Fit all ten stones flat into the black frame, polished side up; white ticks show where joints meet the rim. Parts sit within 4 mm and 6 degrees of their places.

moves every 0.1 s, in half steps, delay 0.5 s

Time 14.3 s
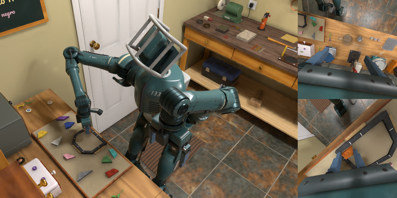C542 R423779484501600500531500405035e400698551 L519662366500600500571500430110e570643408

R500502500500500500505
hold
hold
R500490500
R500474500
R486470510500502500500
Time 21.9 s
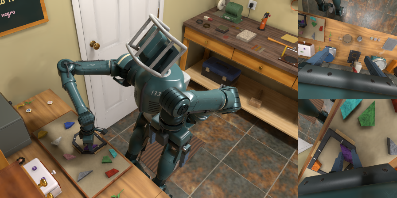C542 R433778454500600500509500400025e400696516 L519662366500600500571500430110e571643408

hold
R500500500500500500510
R500500500500500500505
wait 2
R500492500
R500476500
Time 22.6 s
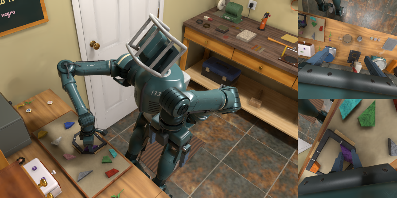C542 R433780454500600500509500400025e400696516 L519662366500600500571500430110e571643408

R511468487500506500514
R533478463500514500500
R556490435500526500528
R574498415500536500500e538500397
R585500404500542500540e554502383
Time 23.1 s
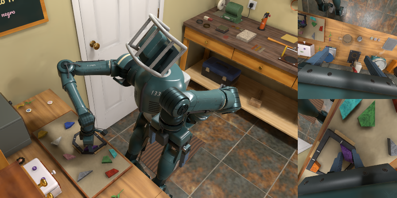C542 R433779454500600500509500400030e400696516 L518662366500600500571500430110e571643408

R591500399499542497540e563506387
R584500405499540497534
R570500419498534499500
R552500440500526500500
R534500461500516500500
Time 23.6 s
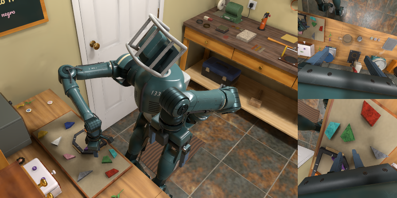C542 R446775440500600500488500401033e405694502 L518662366500600500571500430110e571643408

R518500479498510499500
R507500492
hold
hold
hold
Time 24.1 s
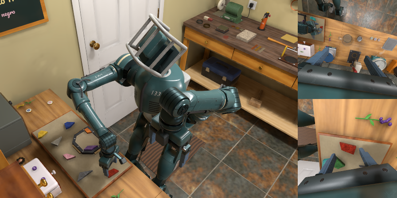C542 R464775420500600500459501409072e421697479 L519662366500600500571500430110e571643408

hold
R498520499500498500495
R498538499
R498542499500500500495
R498528499
R500516500
R500508500
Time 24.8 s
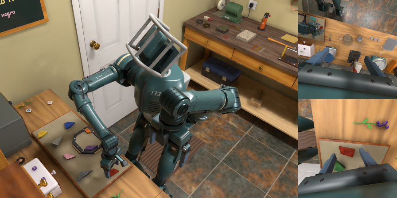C542 R465775418501600499457500410072e423697477 L519662366500600500571500430110e571643408

hold
hold
R500500500500500500495
hold
hold
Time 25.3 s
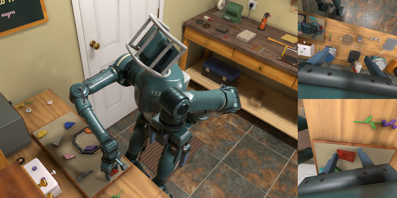C542 R465782418501600499457500410062e424702476 L519662366500600500571500430110e571643408

R500500500500500500495
hold
R500500500500500500495
hold
hold
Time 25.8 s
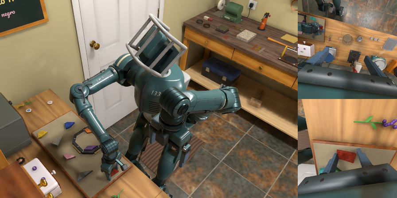C542 R465783418501600499457500410057e424702476 L519662366500600500571500430110e571643408

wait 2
R499478504
R495460509500496500500
R485454529499474502500
R476462553502450501500
R462476580502424501500
R453492598502406501500
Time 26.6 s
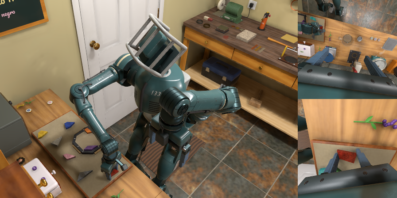C542 R465783418501600499457500410053e423701476 L519662366500600500571500430110e571643408

R450500607500396500500e440486593
R451502608502396501500e447486596
R450502607502394501500e454490602
R453504604502398501500e462496603
R457506593502410501500e471496596
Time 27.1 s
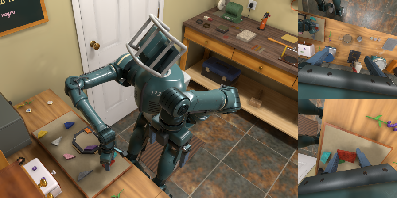C542 R460774428500600499488500401053e416696485 L519662366500600500571500430110e571643408

R466506575502426501500
R474504552502448501500
R484502532501468503500
R493500514502486501500
hold
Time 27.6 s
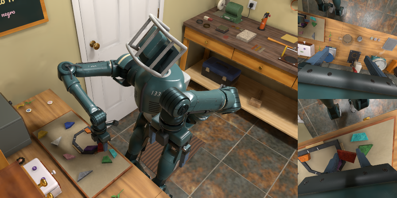C542 R447774455501600499572499431053e402693511 L519662366500600500571500430110e571643408

R500500500500500500500
R500500500
hold
hold
hold
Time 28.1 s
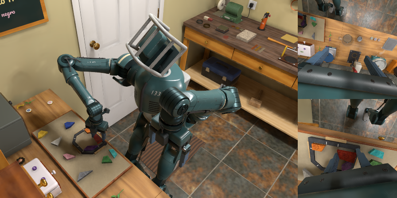C542 R442775468501600500594500466053e399693524 L519662366500600500571500430110e571642408

R500504500500498500500
R501508503500496500500
R501512503
R500514500
R500516500
R500514500
R500510500
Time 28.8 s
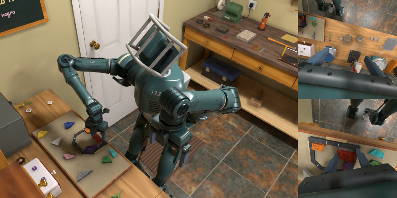C542 R441775468501600500594500467053e399693524 L519662366500600500571500430110e571642408

R500508500
hold
R500502500
hold
hold
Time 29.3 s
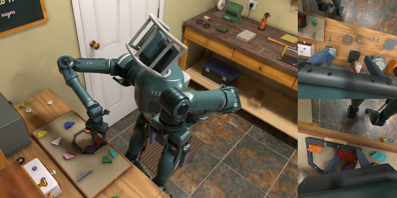C542 R442778468501600501595500468053e399695523 L518662366500600500571500430110e571642408

R500500500500500500510
R500500500500500500505
hold
hold
R500490500
R500474500
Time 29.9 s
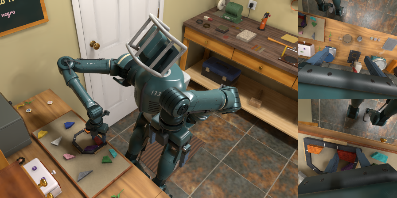C542 R442780468501600500595500468053e399696523 L519662366500600500571500430110e571642408

R495468485500504500500
R487478459500510500500
R480490427500518500496
R474498403500524500500e516496429
R470500391500528500500
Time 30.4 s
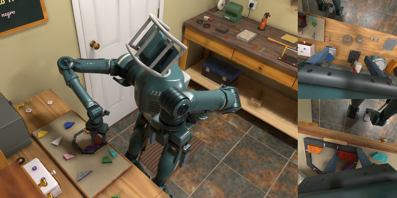C542 R442778468501600500595500468058e399695524 L518662366500600500571500430110e571642408

R468500386500530500500
R468500386500530500497
R468500386498530499500
R471500395498526499500
R474500409498522499500
